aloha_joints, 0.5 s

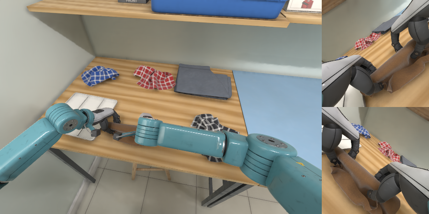R joints 64 -2 -87 88 18 -79 89, 460 133 806, 0 18 -98, 100 9 2, 24, tips 16 28 124, 21 66 125, 4 67 124. L joints 13 46 -17 118 38 -63 28, 464 258 806, 0 -18 -98, -99 15 -2, 22, tips 16 -29 124, 21 -66 125, 4 -66 125. Torso joints 271. Base. Head 9 49. Camera 160 12 1323, 65 10 -75, 15 -99 0
[0.221, 0.800, -0.293, 2.066, 0.670, -1.096, 0.480, 0.23, 0.016, -0.029, 0.124, 0.021, -0.066, 0.125, 0.004, -0.066, 0.125, 1.116, -0.027, -1.516, 1.536, 0.309, -1.381, 1.549, 0.25, 0.016, 0.028, 0.124, 0.021, 0.066, 0.125, 0.004, 0.067, 0.124, 0.271, 0.000, 0.000, 0.000, 0.151, 0.851]

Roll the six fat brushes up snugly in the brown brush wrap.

[0.290, 0.813, -0.286, 2.086, 0.715, -1.169, 0.492, 0.08, 0.016, -0.032, 0.123, 0.021, -0.063, 0.124, 0.004, -0.065, 0.124, 1.154, -0.029, -1.471, 1.555, 0.352, -1.418, 1.512, 0.09, 0.016, 0.033, 0.123, 0.021, 0.061, 0.124, 0.004, 0.066, 0.124, 0.272, 0.000, 0.000, 0.000, 0.152, 0.851]
